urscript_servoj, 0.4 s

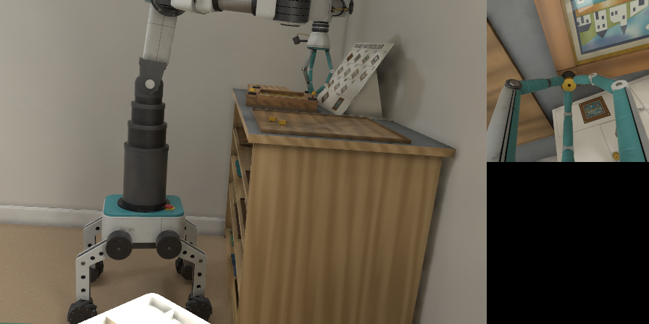R joints 92 40 -81 90 -94 96 -159, 577 -137 880, 1 0 -100, 88 47 0, 18, tips 0 -14 199, 14 9 200, -14 8 198. Torso joints 269. Base. Camera -66 -1784 1016, 23 94 -23, 97 -22 8
servoj([1.6010, 0.6933, -1.4089, 1.5656, -1.6441, 1.6826, -2.7697])
rq_move(228)
set_thumb([0.000, -0.014, 0.199])
set_index([0.014, 0.009, 0.200])
set_middle([-0.014, 0.008, 0.198])
set_torso([0.269])
set_base([0.000, 0.000, 0.0000])

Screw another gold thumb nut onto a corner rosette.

servoj([1.5929, 0.6928, -1.4120, 1.5618, -1.6504, 1.6741, -2.7734])
rq_move(250)
set_thumb([0.001, -0.008, 0.197])
set_index([-0.006, 0.001, 0.192])
set_middle([0.001, 0.004, 0.193])
set_base([0.000, 0.000, 0.0001])
